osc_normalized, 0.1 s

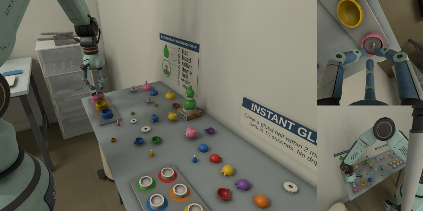R 285 406 878, 0 -1 -100, -42 91 0, 23, tips 0 -20 146, 17 10 146, -17 9 146. Base. Camera 145 -501 1239, 38 79 -47, 89 -45 -4

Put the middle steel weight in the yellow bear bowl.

[0.107, 0.017, 0.000, 0.000, 0.000, 0.000, 0.68, 0.000, 0.000, 0.000, 0.000, 0.000, 0.000, 0.000, 0.000, 0.000, 0.000, 0.000, 0.000]
